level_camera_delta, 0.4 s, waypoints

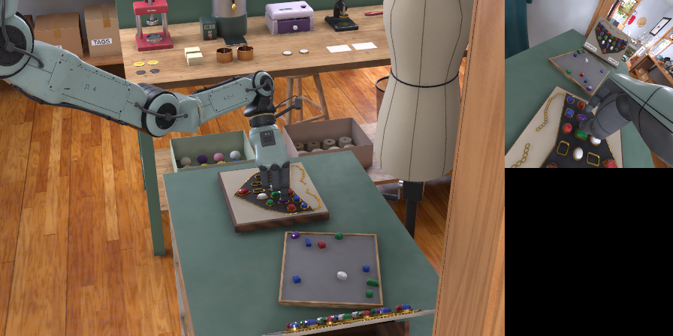R 46 930 1520, 10 99 1, 11 0 -99, 10, tips 19 36 148, 21 76 150, 8 53 85, -13 49 76. Camera 993, -1 49 87, 100 3 0

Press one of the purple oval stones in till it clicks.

R498503516510499514501t500499500i500501500m500500504r500499503
